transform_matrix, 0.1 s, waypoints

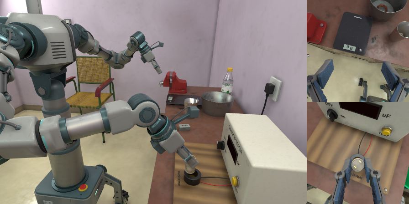R 622 -316 102, 58 23 -78, 39 -92 1, 27. L 476 318 209, 56 11 -82, 19 -98 0, 96. Camera 569 -765 459, -11 92 -38, 99 12 0
right matrix: 0.717 0.389 0.579 0.622 0.311 -0.921 0.234 -0.316 0.624 0.012 -0.781 0.102; gripper: 0.027
left matrix: 0.805 0.194 0.561 0.476 0.158 -0.981 0.113 0.318 0.572 -0.002 -0.820 0.209; gripper: 0.096

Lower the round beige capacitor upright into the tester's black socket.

right matrix: 0.716 0.389 0.580 0.631 0.311 -0.921 0.233 -0.310 0.625 0.013 -0.781 0.091; gripper: 0.017
left matrix: 0.802 0.196 0.564 0.476 0.158 -0.981 0.116 0.319 0.576 -0.004 -0.817 0.209
